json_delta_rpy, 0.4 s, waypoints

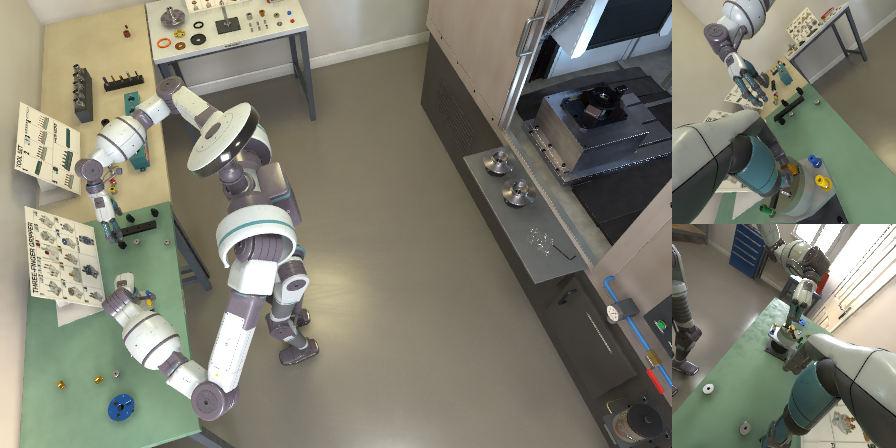R 543 -269 193, 0 0 -100, 8 100 0, 106, tips 21 -7 154, 29 117 157, 6 122 155. L 521 31 148, 17 -9 -98, -12 99 -11, 0, tips 21 -46 153, 24 -71 155, 9 -56 79. Base. Camera -76 993 1805, -11 -52 -84, -96 28 -5

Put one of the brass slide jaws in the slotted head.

{"right": {"position": {"x": 0.5, "y": -1.0, "z": -0.8}, "rotation": {"roll": 0.1, "pitch": 0.0, "yaw": 0.0}, "thumb": {"thumb_x": 0.1, "thumb_y": 0.1, "thumb_z": 0.0}, "index": {"index_x": 0.5, "index_y": 5.2, "index_z": -2.3}, "middle": {"middle_x": 0.1, "middle_y": 0.2, "middle_z": 0.0}}, "left": {"position": {"x": 0.1, "y": -4.6, "z": -2.8}, "rotation": {"roll": 5.1, "pitch": 0.3, "yaw": 0.7}, "thumb": {"thumb_x": 2.0, "thumb_y": -9.0, "thumb_z": -2.0}, "index": {"index_x": 1.8, "index_y": 10.0, "index_z": -3.1}, "middle": {"middle_x": 0.0, "middle_y": 0.7, "middle_z": 0.5}}, "base": {"forward": -0.1, "left": 0.4, "turn_left": 0.0}}
